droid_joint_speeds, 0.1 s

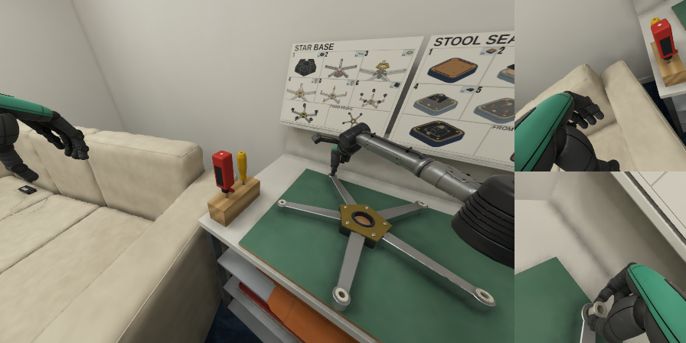R joints 98 29 -85 43 60 -56 38, 781 -306 69, 5 -6 -100, 96 -28 7, 5, tips 15 31 124, 16 59 126, 7 45 64, -10 43 57, -22 41 52. L joints 134 88 -88 113 96 -85 15, 461 365 283, -1 -1 -100, -98 20 1, 62, tips 15 -8 124, 21 -85 126, 4 -85 125, -12 -86 122, -27 -88 109. Torso joints 173. Base. Head 0 20. Camera 191 0 437, 84 0 -54, 0 -100 0

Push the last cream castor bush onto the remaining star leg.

[-0.04, -0.02, 0.03, -0.10, 0.03, 0.07, -0.07, 1.00, 0.000, 0.000, 0.000, 0.000, 0.000, 0.000, 0.000, 0.000, 0.000, 0.001, -0.003, 0.015, 0.000, 0.000, 0.000, 0.00, 0.00, 0.00, 0.00, 0.00, 0.00, 0.00, 0.36, 0.000, 0.000, 0.000, 0.000, 0.000, 0.000, 0.000, 0.000, 0.000, 0.000, 0.000, 0.000, 0.000, 0.000, 0.000, 0.000, 0.000, 0.000, 0.00, 0.00, 0.00]
